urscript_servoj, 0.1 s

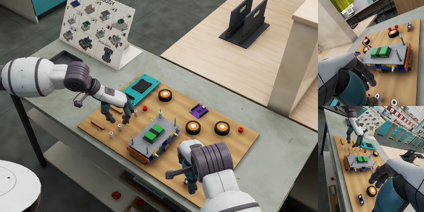R joints 146 72 -79 122 103 -72 9, 632 -250 989, 0 0 -100, 71 70 0, 85, tips 21 6 153, 34 110 155, 9 111 155. L joints 138 59 -91 113 89 -54 10, 751 157 850, 4 -3 -100, -68 73 -5, 25, tips 21 -35 153, 34 -81 154, 9 -81 154. Torso joints 197. Base. Camera 111 -545 1905, 54 42 -72, 61 -79 0
servoj([2.5458, 1.2633, -1.3761, 2.1293, 1.7938, -1.2646, 0.1500]) # right
rq_move(74) # right
set_thumb([0.021, 0.006, 0.153]) # right
set_index([0.034, 0.110, 0.155]) # right
set_middle([0.009, 0.111, 0.155]) # right
servoj([2.4087, 1.0257, -1.5948, 1.9795, 1.5549, -0.9374, 0.1708]) # left
rq_move(201) # left
set_thumb([0.021, -0.035, 0.153]) # left
set_index([0.034, -0.081, 0.154]) # left
set_middle([0.009, -0.081, 0.154]) # left
set_torso([0.197])
set_base([0.000, 0.000, 0.0000])

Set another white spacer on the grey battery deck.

servoj([2.5483, 1.2635, -1.3745, 2.1300, 1.7950, -1.2666, 0.1511]) # right
set_thumb([0.022, 0.006, 0.153]) # right
set_index([0.034, 0.111, 0.154]) # right
set_middle([0.009, 0.111, 0.154]) # right
servoj([2.3912, 1.0285, -1.6051, 1.9851, 1.5344, -0.9190, 0.1752]) # left
rq_move(202) # left
